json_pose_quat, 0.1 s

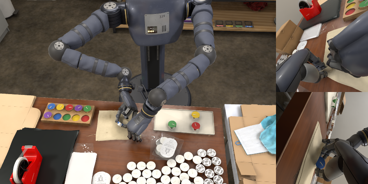R 562 -224 28, 62 -59 -52, 68 73 -1, 31, tips 14 23 124, 24 69 126, 6 70 125, -10 41 59, -22 40 54. L 625 -167 17, 0 0 -100, -46 89 0, 1, tips 15 -37 125, 22 -53 126, 4 -54 126, -13 -49 122, -28 -49 109. Base. Camera 1262 -166 1032, -66 2 -76, 10 99 -5
{"right": {"position": [0.562, -0.224, 0.028], "rotation": [0.456, 0.318, 0.811, -0.182], "gripper": 0.031, "thumb": [0.014, 0.023, 0.124], "index": [0.024, 0.069, 0.126], "middle": [0.006, 0.070, 0.125], "ring": [-0.010, 0.041, 0.059], "little": [-0.022, 0.040, 0.054]}, "left": {"position": [0.625, -0.167, 0.017], "rotation": [0.002, -0.236, 0.972, -0.001], "gripper": 0.001, "thumb": [0.015, -0.037, 0.125], "index": [0.022, -0.053, 0.126], "middle": [0.004, -0.054, 0.126], "ring": [-0.013, -0.049, 0.122], "little": [-0.028, -0.049, 0.109]}, "base": [0.000, 0.000, 0.000]}

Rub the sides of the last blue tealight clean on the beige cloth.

{"right": {"position": [0.553, -0.233, 0.026], "rotation": [0.456, 0.318, 0.811, -0.181], "gripper": 0.017, "thumb": [0.015, 0.029, 0.123], "index": [0.023, 0.064, 0.125], "middle": [0.006, 0.069, 0.124], "little": [-0.021, 0.041, 0.054]}, "left": {"position": [0.625, -0.167, 0.015], "rotation": [0.002, -0.236, 0.972, 0.000], "gripper": 0.000, "thumb": [0.015, -0.041, 0.124], "index": [0.021, -0.050, 0.125], "middle": [0.004, -0.048, 0.125], "ring": [-0.013, -0.047, 0.122]}}
